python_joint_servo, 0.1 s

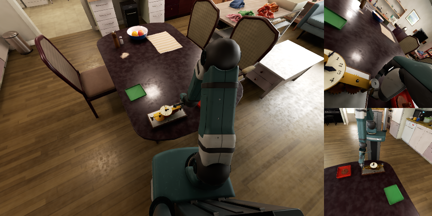R joints 4 39 131 -28 0, 521 -18 100, 2 0 -100, 100 -7 2, 18, tips 15 24 124, 15 69 125, 7 45 63. Torso joints 675. Base. Camera 10 168 863, 54 -4 -84, -8 -100 0
arm.servo_j([0.071, 0.686, 2.279, -0.493, 0.003])
arm.gripper.move(0.018)
arm.move_thumb(0.015, 0.024, 0.124)
arm.move_index(0.015, 0.069, 0.125)
arm.move_middle(0.007, 0.045, 0.063)
torso.move(0.675)
base.move(0.000, 0.000, 0.000)

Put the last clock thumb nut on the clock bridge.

arm.gripper.move(0.026)
arm.move_thumb(0.015, 0.018, 0.124)
arm.move_index(0.015, 0.074, 0.125)
arm.move_middle(0.007, 0.043, 0.070)
